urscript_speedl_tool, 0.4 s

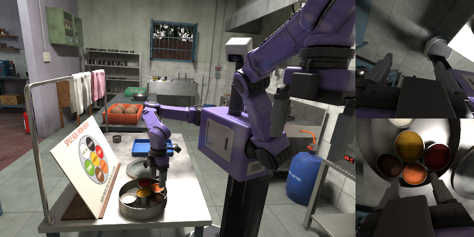R -58 490 721, 0 100 0, -59 0 81, 67. L 228 119 316, 0 100 0, -44 0 90, 94. Base. Camera 573, 2 28 96, 100 -6 0

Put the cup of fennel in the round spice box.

speedl(in_tool([-0.008, 0.031, -0.014, 0.00, 0.00, 0.02]), a=5) # right
rq_move(64) # right
speedl(in_tool([0.000, 0.000, 0.000, 0.00, 0.00, 0.00]), a=5) # left
rq_move(0) # left
set_base([0.000, 0.000, 0.000])
